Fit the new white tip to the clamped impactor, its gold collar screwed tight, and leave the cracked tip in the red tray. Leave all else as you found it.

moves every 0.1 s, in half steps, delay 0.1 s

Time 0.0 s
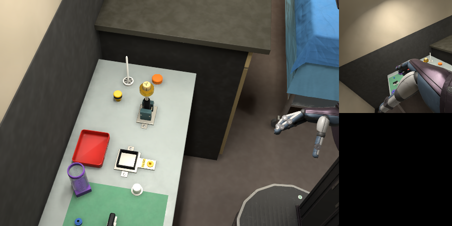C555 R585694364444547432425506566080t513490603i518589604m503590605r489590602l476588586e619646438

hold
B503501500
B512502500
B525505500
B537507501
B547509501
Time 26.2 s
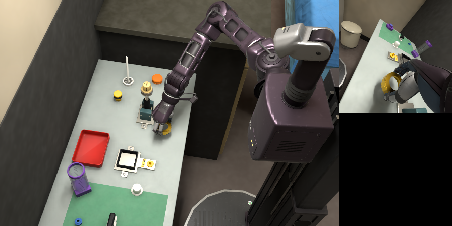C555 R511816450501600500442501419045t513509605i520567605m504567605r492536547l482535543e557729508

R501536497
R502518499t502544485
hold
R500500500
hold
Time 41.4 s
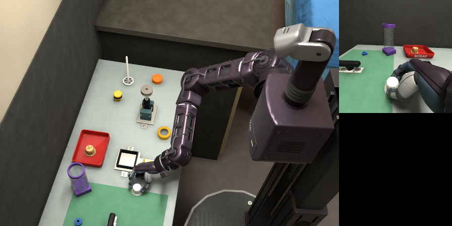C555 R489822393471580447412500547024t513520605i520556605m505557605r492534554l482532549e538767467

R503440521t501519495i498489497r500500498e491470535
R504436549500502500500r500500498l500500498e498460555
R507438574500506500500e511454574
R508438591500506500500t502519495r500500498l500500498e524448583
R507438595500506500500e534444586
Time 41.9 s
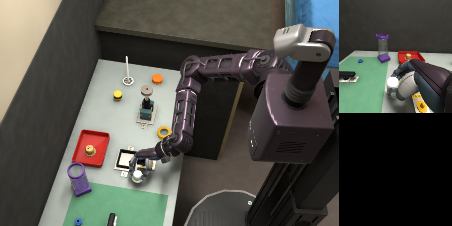C555 R489809402471580448413500549023t512520604i520556605m505556605r492533551l482532546e538759477

R509438594500506500500r500500498l500501498e541442582
R507436595500506500500e547436580
R507438595500506500500e553434575
R508438597500508500500r500501499l500501499e562432571
R510440596500508500500e568430564
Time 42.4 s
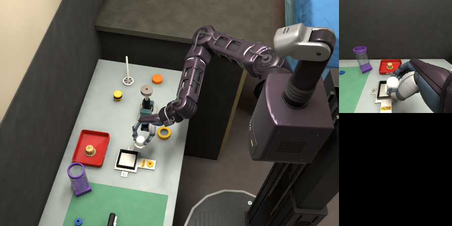C555 R491793427468580449416500554023t512520604i520556605m505556605r492533549l482533544e548744498

R508442597500506500500
R509442599500506500500
R508446602500506500500m500491497r500501499l500501499
R509452603500506500500
R507460604500506500500
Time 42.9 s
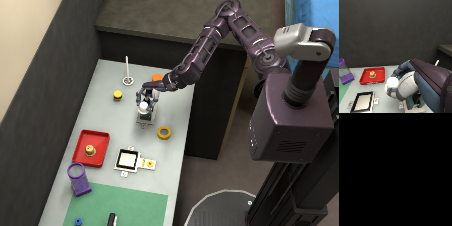C555 R493778453465580451419500559023t512520604i520556605m505556605r492534548l482534543e568727512

R508472602500506500500
R505492576r499501500
R503518540
R500528509502502499500
R499520498
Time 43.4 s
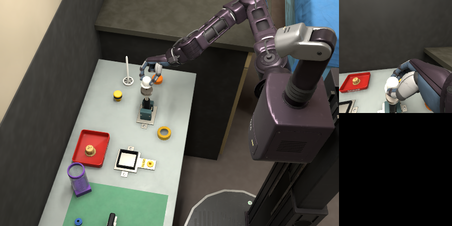C555 R494774474463579452421500561023t512520604i520556605m505556605r491536547l482535542e583718515

hold
hold
hold
R501508497
R500518496
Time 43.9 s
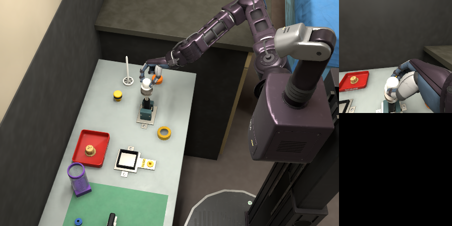C555 R494776474463580453422500562023t512520604i520556605m505556605r491536547l482535542e582719515

R501524497
R499520498
R499512498
R501504497
hold
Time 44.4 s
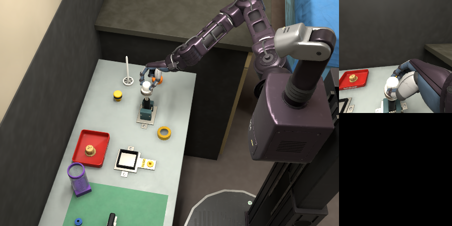C555 R494781474463580453422500562023t512520604i520556605m505556605r491536547l482535542e581720515

hold
R499502498500500500500
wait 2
Rt500510498i499495499m500496499
R501502497t499500500i500499500m500499500
Rt500498500i500502500m500502500
Rt500496500i500504500m500504500
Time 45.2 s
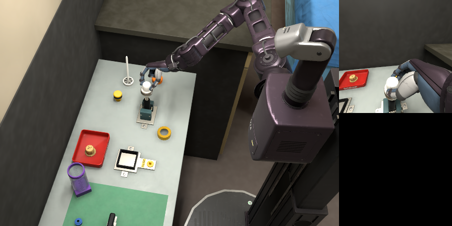C555 R494781474462580453422500562026t512518605i520557606m505557605r491536547l482535542e581720515

Rt500491500i500511500m500511500r500500501l500500501
Rt500482500i500520500m500520500r500499504l501498504
Rt500486500i500516500m500516500r500499503l500499503
Rr500499505l501498505
Rr500500503
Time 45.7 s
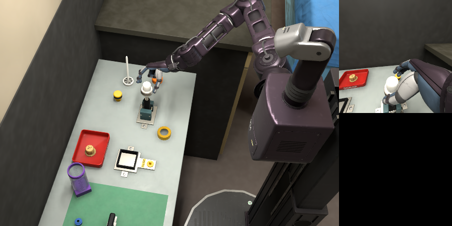C555 R494781474463580453422500562061t512502605i520576606m505576605r491535550l482534546e581720515

Rl501499503
R504488505r500500502
R513468514t500501500l500500501
R514452516502496499500l500500501
R504448509504492500500
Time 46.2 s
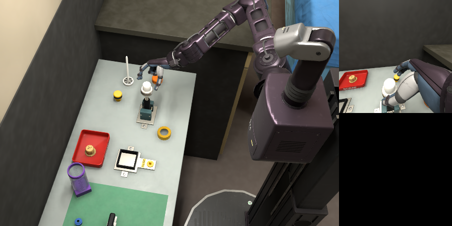C555 R496777476463580453422500562063t512501605i520577606m505577605r491535554l482532549e583719515

R482460488510488498500r500499501
R453480459517480495500
R444496437522474495500
R458508425524470494500
R488514420524470494500e438516488
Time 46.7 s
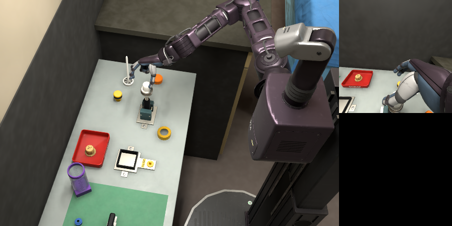C555 R488771469473587458412496548063t512501605i520577606m505577605r491534555l482532550e577720515

R515520417524472494500
R533530426524472496500
R541550440524470494500
R543562459524470494500
R543566474524472494500
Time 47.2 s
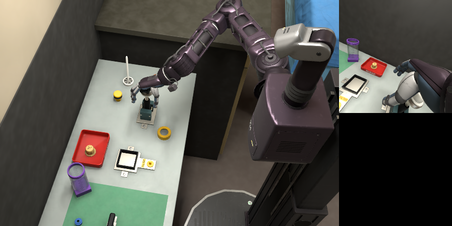C555 R494780452487595472403493522063t512501605i520577606m505577605r491534555l482532550e565725511

R541566484524472494500
R542572490523472492500
R543576494523472492500
R543580498522472495500
R539574500520474496500
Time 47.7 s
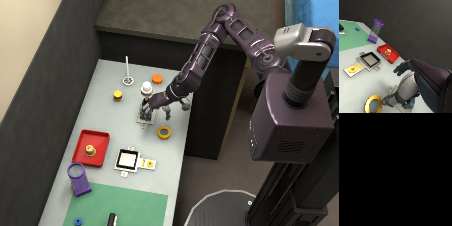C555 R505798450497599490400497497063t512501605i520577606m505577605r491534555l482532550e563731510

R531558501515480495500
R520534500509488496500e497506497
R510514498e496496500
Re497496499
hold
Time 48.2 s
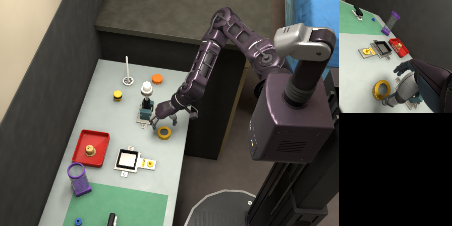C555 R511809450500600499401500484063t512501605i520577606m505577605r491534555l482532550e562735508

hold
R500524500
R501548502503500501500
R503560503
R503556501
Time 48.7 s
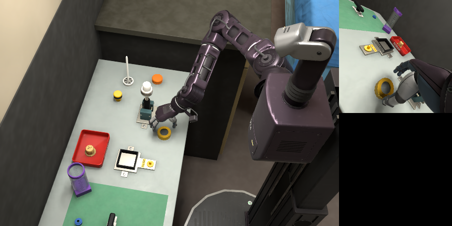C555 R511815451500600500401500484063t512501605i520577606m505577605r491534555l482532550e562737507

R502546499500500500500
R500534500
R500516500
hold
hold
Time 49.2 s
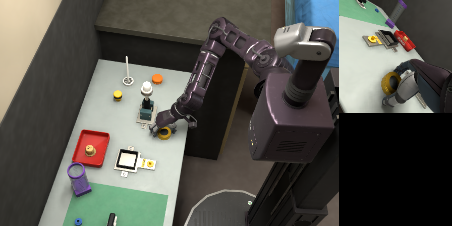C555 R511824451500600500401500484063t512501605i520577606m505577605r491534555l482532550e561743505

Rt500504500i500496500m501495500
hold
Rm500495500
Rt500504500i500496500m500495500
Ri500496500m500495500
Rt500504500i500496500m500495500
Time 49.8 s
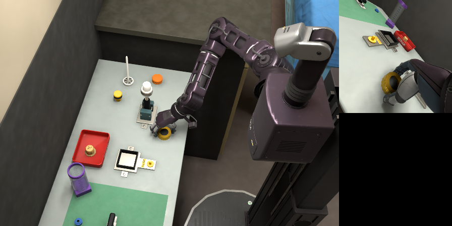C555 R511824451500600500401500484052t512506605i520572606m505570605r491534555l482532550e561743505

Rt500499500i500496500m500501500
Ri500499500m500501500
Rt501516498i499494499m500492498r500500499l500500499
Rt502533494i499485498m499484496r500500497l501500498
R501496497t504543486i498478495m499479493
R499470498t504541487l501501498
R497438499500498500500t504542485i498476494m500477492r500500498l501500498
R498414501500490500500m500477493r500500498l500500498
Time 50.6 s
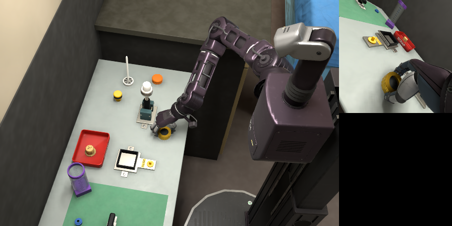C555 R511822451500600500401500484046t513510605i520569605m504568605r492534553l483533548e561742505

R499402503500482500500i498476495r500500498l500500498
R495392504500474500500
R494384505500470500500t503543485m501478493r500500498l500501498
R492382508500468500500
R493384510500466500500
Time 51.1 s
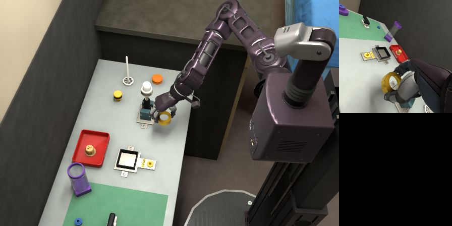C555 R510797452500600500405500468045t513509605i521568605m504567605r492534550l482533545e567727512

R489388514499464498500t504543485r500501498l500501499
R481398522499462498500
R465416540500464500500
R450438560500466500500
R440474573500468500500
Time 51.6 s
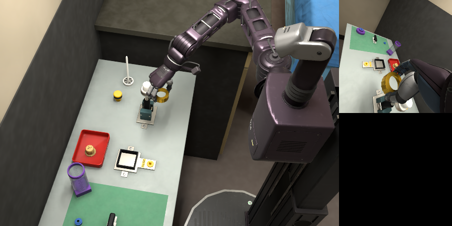C555 R506770458500600500420500440045t511509605i521568605m506567605r492534548l482535543e575717514

R440506573500470500500t506543485r500501499l500501499
R459530551500480500500e470502496
R480538524500490500500
R494526507
hold
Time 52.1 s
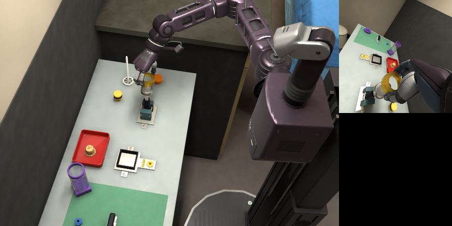C555 R494772473500600499433500425045t513509605i521568605m505567605r492535547l481535542e569717513

hold
hold
R501510497
R499522498
R500530500
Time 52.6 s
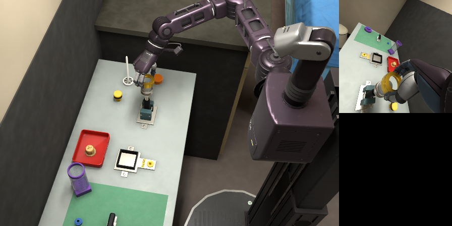C555 R494774473500600500434500425045t513509605i521568605m505567605r492535547l481535542e569717513

R500532500
R501532497
R501530497
R501526497
R501518497
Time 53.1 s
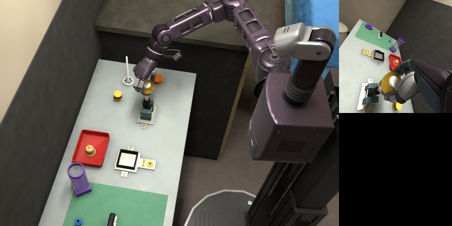C555 R494782474500600500433500425045t513509605i521568605m505567605r492535547l481535542e567719513

R501510497
hold
R501502497
hold
hold
R501502497502522499500
